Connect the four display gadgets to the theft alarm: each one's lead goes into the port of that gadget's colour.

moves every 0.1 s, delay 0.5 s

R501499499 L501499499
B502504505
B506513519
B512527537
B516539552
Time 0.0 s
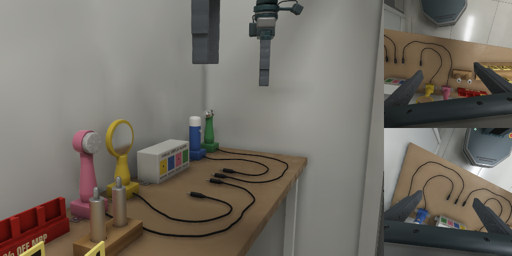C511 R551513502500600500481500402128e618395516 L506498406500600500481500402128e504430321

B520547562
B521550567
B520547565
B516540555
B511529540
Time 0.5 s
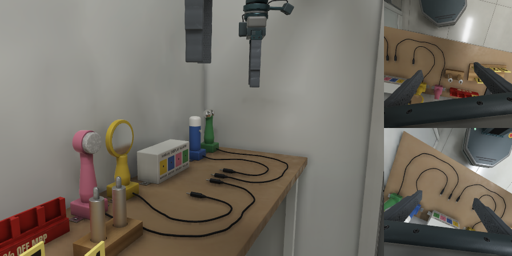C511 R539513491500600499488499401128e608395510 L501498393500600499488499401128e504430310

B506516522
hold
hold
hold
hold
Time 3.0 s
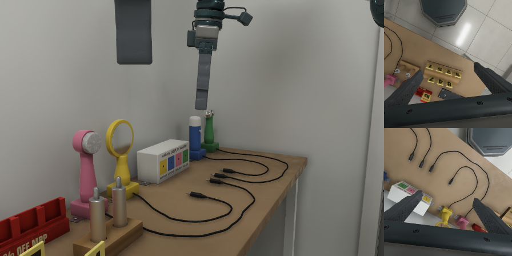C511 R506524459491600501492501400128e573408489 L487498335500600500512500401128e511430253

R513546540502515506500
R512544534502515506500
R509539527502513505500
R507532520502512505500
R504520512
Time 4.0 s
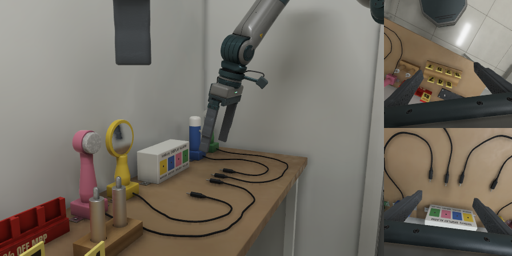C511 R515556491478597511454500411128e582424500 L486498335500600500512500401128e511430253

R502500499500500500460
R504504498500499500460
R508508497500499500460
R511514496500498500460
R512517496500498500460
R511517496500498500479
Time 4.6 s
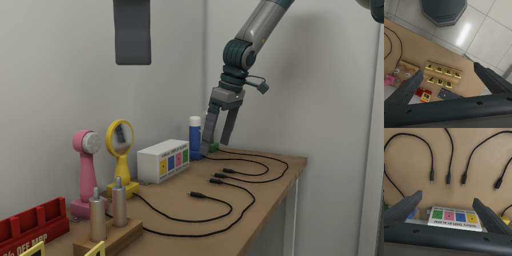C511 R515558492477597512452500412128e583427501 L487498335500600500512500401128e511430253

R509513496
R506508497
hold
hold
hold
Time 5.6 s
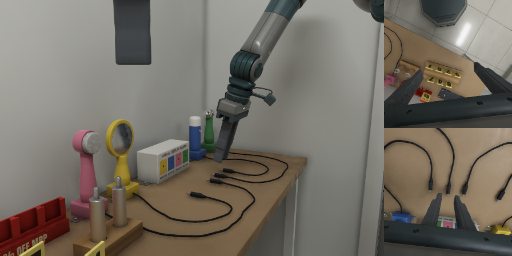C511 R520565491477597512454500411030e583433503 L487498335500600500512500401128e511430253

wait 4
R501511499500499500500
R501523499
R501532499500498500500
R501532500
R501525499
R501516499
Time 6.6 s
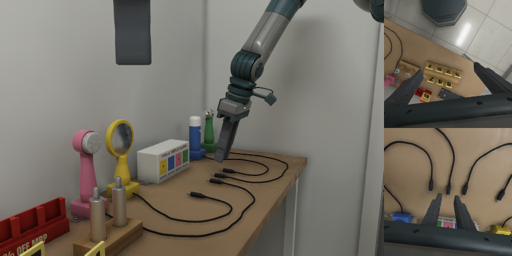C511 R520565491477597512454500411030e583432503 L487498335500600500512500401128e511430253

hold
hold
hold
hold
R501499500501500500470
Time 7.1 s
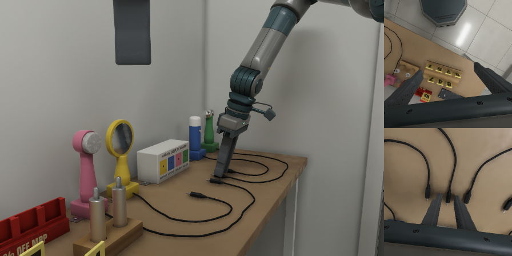C511 R520576491477597511456500410030e581442506 L486498335500600500512500401128e511430253

hold
R501499499
hold
hold
hold
R501493500
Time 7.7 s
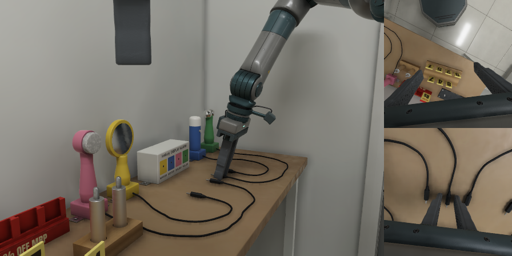C511 R520578491477597511456500410017e581444507 L487498335500600500512500401128e511430253

R499487502
R493480509500501501500
R486476515
R476476524499502501500
R469479531
R466485531500502500500
R468490527
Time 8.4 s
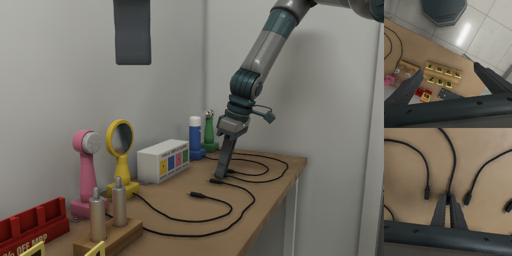C511 R520576491477597512456501410010e581443507 L486498335500600500512500401128e511430253

R475495519
R482497513500501501500
hold
hold
hold
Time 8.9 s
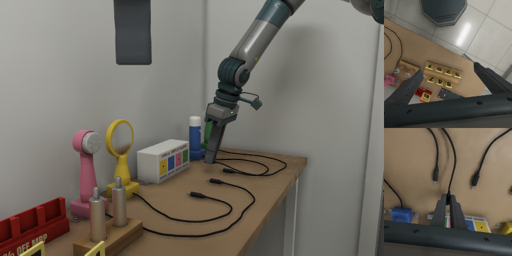C511 R511569500477597511455500411010e579437505 L487498335500600500512500401128e511430253

hold
hold
R500499500
R498499501
R496499502
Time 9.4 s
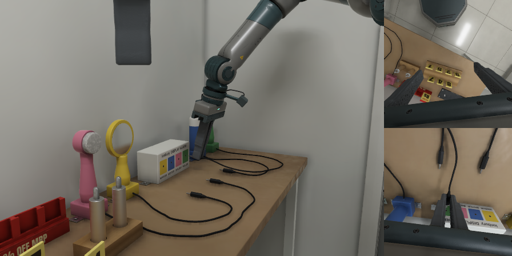C511 R504568505477597512453500412010e577440505 L487498335500600500512500401128e511430253

R495499502
R495499502
R495499502
R494499502
R494498503
R494498503
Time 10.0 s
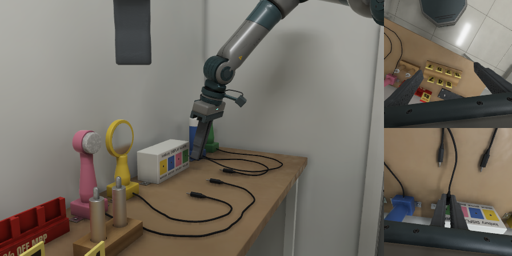C511 R503568506477597512453500412010e577440505 L487498335500600500512500401128e511430253

R494498503
R493498504501500501500
R493498504
R492498505502500502500
R490498505
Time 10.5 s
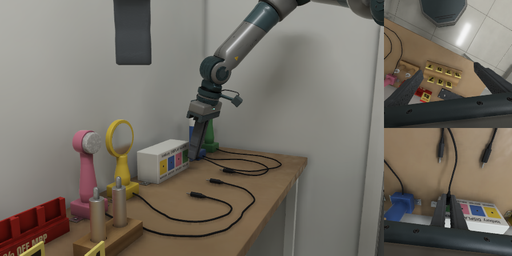C511 R500568507477597512453500412010e576442506 L487498335500600500512500401128e511430253

R490498506502500503500
hold
hold
hold
hold
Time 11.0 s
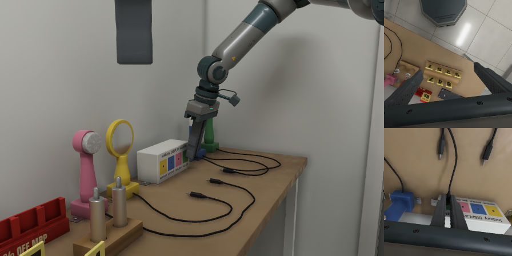C511 R499568508477597512453500412010e576444506 L487498334500600500512500401128e511430253

R498498501501500502500
R503498499500500501500
hold
R503498498500500500500
hold
hold
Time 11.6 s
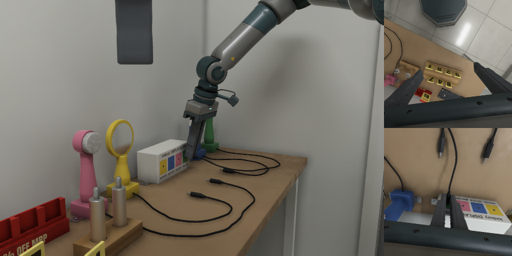C511 R498568508477597512453500412010e576445506 L487498334500600500512500401128e511430253

hold
hold
R503498499500500500521
hold
R502498499
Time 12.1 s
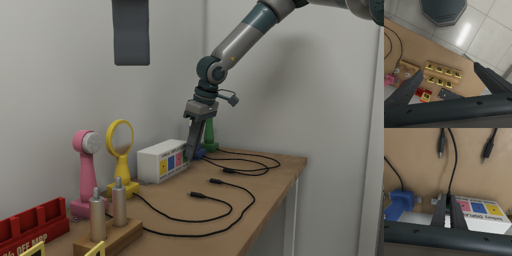C511 R498568508477597512453500412010e576444506 L486498335500600500512500401128e511430253

R501499499
R501498499
R503493497
R507486492
R513482481
R521483468500499500500
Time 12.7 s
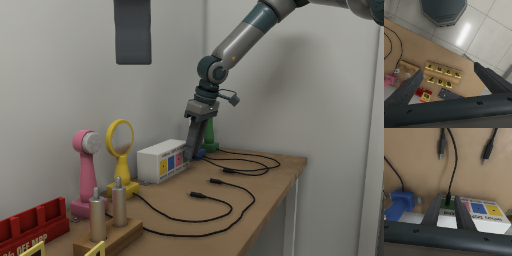C511 R499568508477597512453500412031e576443506 L487498335500600500512500401128e511430253

R529488453500498500500
R534494444
R534499442500498500500
R532503446500498500500
R525506457500497500500
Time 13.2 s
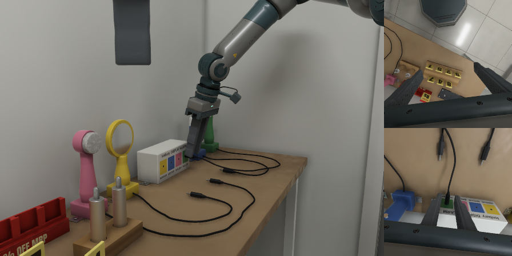C511 R500565506477597512453500412031e576440505 L486498335500600500512500401128e511430253

R519507468
R512505480
hold
hold
R502500498
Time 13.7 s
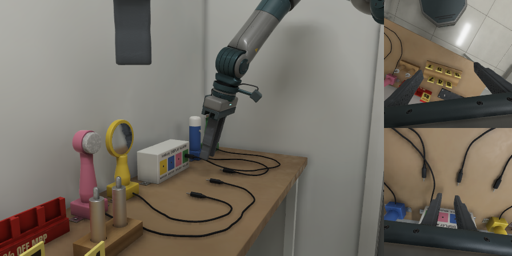C511 R511563487477596512455500411031e580435504 L487498335500600500512500401128e511430253

hold
hold
R501511499500501500500
R501523499500502500500
R502532498
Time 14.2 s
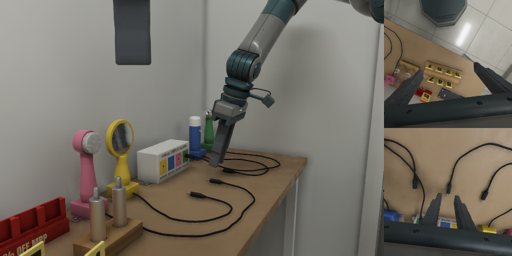C511 R516565479477597512457501410031e580438505 L486498335500600500512500401128e511430253

R501532499500503500500
R501525500
R501516499
R501508499
R501502499500500501500
hold
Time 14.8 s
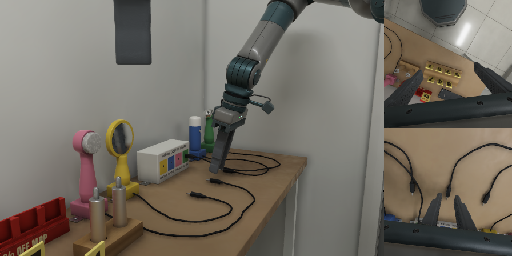C511 R516571479477597512456500410031e579444506 L487498335500600500512500401128e511430253

hold
R501499499
R501499499500500500469
hold
hold
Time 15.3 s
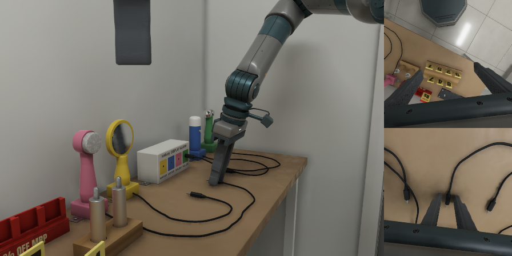C511 R516578479477597512454500411031e578451508 L487498335500600500512500401128e511430253

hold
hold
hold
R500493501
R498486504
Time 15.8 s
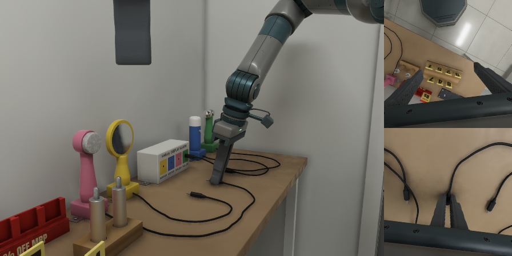C511 R516578479477597512454500411010e578451508 L487498335500600500512500401128e511430253

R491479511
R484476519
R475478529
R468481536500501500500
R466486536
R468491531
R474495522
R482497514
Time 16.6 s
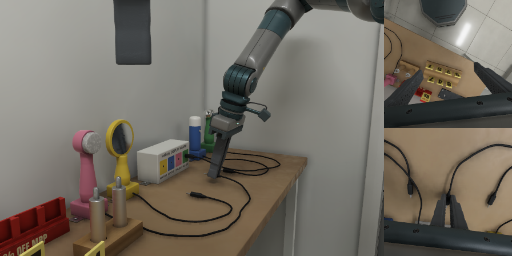C511 R514573482477597512454500411011e578447507 L487498335500600500512500401128e511430253

R490498507
R496498503
hold
hold
hold
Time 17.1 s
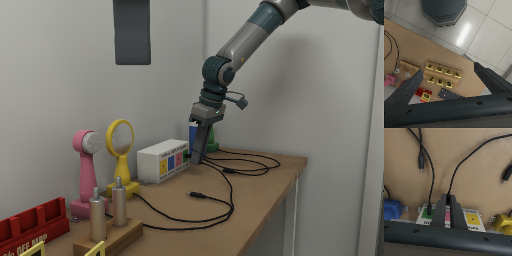C511 R501568494478597512453500412010e577445506 L486498335500600500512500401128e511430253

R501499500
R499499500
R497499501
R495499502
R495499503
R495498503
R495498503
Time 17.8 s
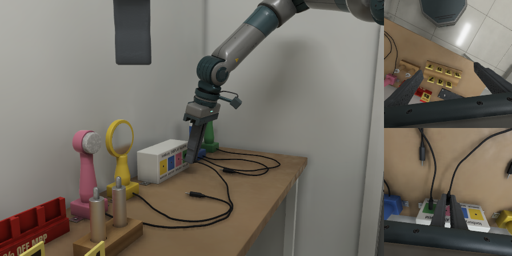C511 R498568496477597512453500412010e576447507 L487498335500600500512500401128e511430253

R495498502
R494498502
R494499503501500501500
R493499504
R493499504501500502500
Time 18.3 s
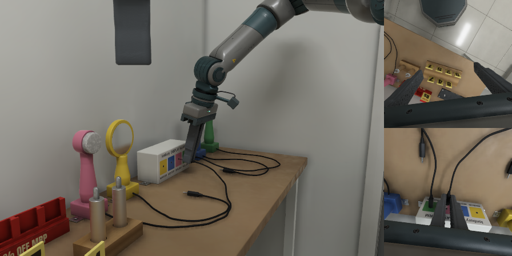C511 R497568497477597512453500412010e576449507 L486498335500600500512500401128e511430253

R493498504
R492498505501501502500
R491498505
hold
R493498504501500502500
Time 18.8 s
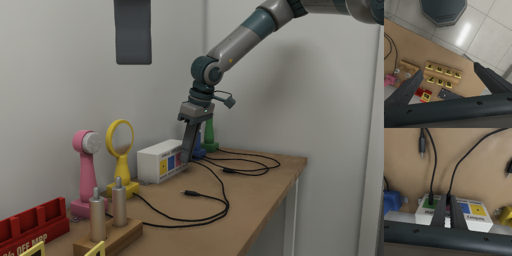C511 R494568498477597512453500412010e575451507 L487498335500600500512500401128e511430253

hold
hold
R494498504502500503500
hold
hold
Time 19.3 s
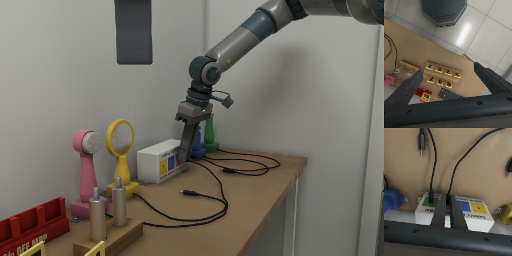C511 R493568499478597512453500412010e575453508 L487498335500600500512500401128e511430253

hold
R498499501501500502500
R503499499500500501500
hold
hold
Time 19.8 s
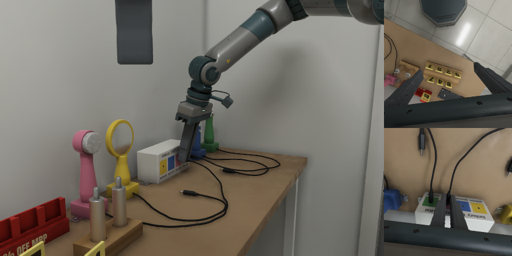C511 R493568499478597512453500412010e575453508 L487498334500600500512500401128e511430253

R503499498
hold
hold
hold
R503499499500500500521
hold
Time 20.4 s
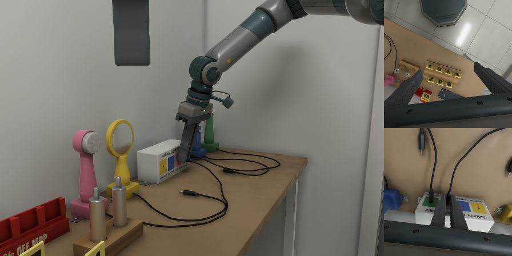C511 R493568499477597512453500412010e575451507 L486498335500600500512500401128e511430253

hold
R501498499
R502495499
R505489499
R514484501
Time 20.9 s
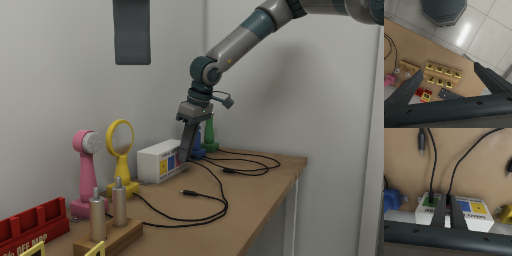C511 R493568499477597512453500412018e575451507 L486498335500600500512500401128e511430253

R528482504
R543484508 L502499499
R556490511500501500500
R562496513500502500500
R561501514
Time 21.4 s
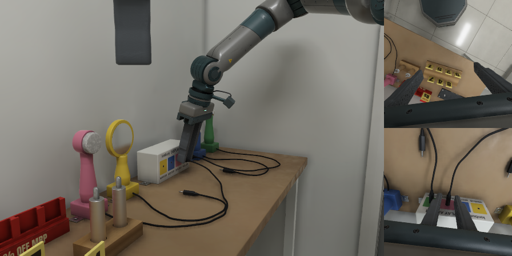C511 R494567499477597512453500412031e575450507 L486498335500600500512500401128e511430253

R552504512500502499500
R540506509
R527506505
R515504503
R508502501
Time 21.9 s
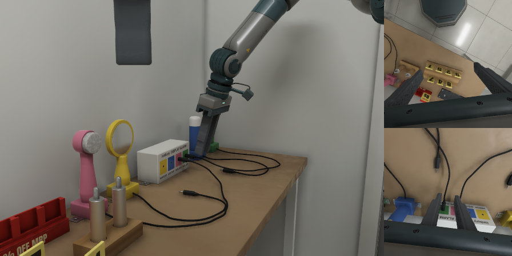C511 R509563502476596513452500412031e580433503 L487498335500600500512500401128e511430253

hold
hold
hold
R506501497500501500492
R509504494
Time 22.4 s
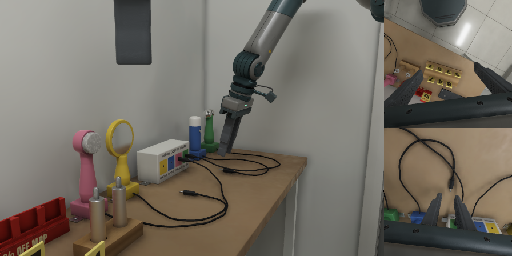C511 R524565506477597513451500413031e586428502 L487498335500600500512500401128e511430253

R511512493
R510518493
R508521495500501500500
R504518496
R501513495
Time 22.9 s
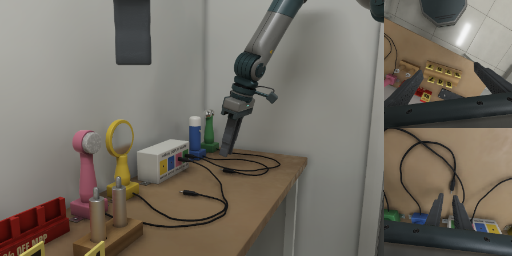C511 R525566506478597513451500413023e586428502 L487498335500600500512500401128e511430253

R498509493
R498508492
R499509494
R500510496
R501510498
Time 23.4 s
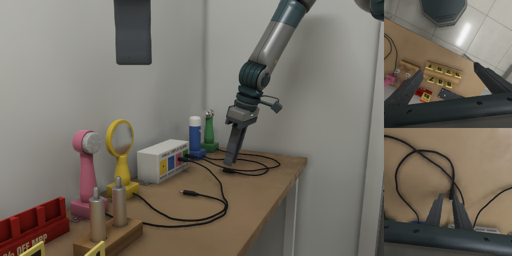C511 R528572504478597513450500414023e587434504 L487498335500600500512500401128e511430253

hold
hold
R501500499
hold
R501499499500500500477
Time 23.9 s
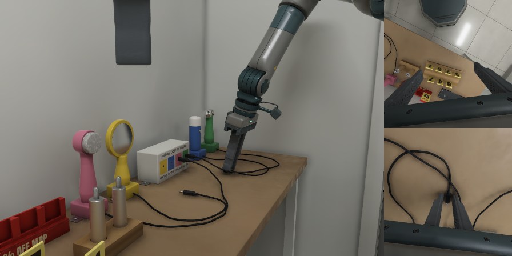C511 R527576502478597513449500414023e587439506 L487498335500600500512500401128e511430253

hold
hold
hold
hold
hold
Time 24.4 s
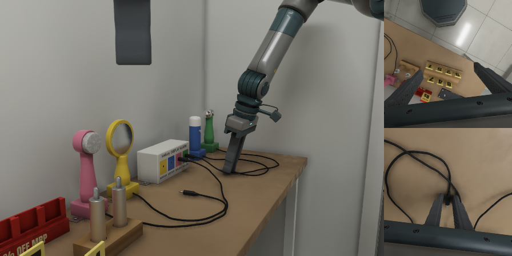C511 R527578502478597513449500414019e586441506 L487498335500600500512500401128e511430253

R500493499
R499485498
R494475496
R488467493500499500500
R477464487
R466464481500498500500
R456470475
R450478472500498500500
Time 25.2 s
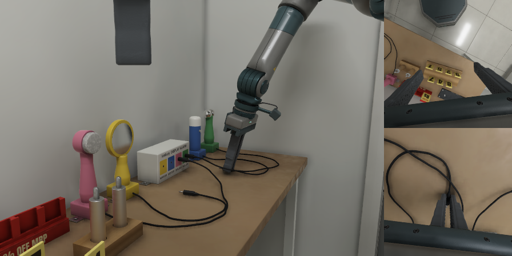C511 R526576502478597513449500414010e586440506 L486498335500600500512500401128e511430253

R447489471500498501500e483539510
R447498473500498501500
R454508478
R463514484
R475517491
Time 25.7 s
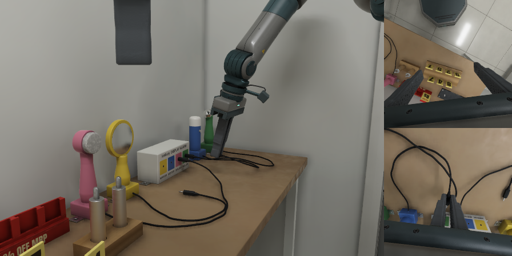C511 R515563496478597513451500413010e585433504 L487498335500600500512500401128e511430253

R485515495
R493510498
R498504499500499500500
hold
hold
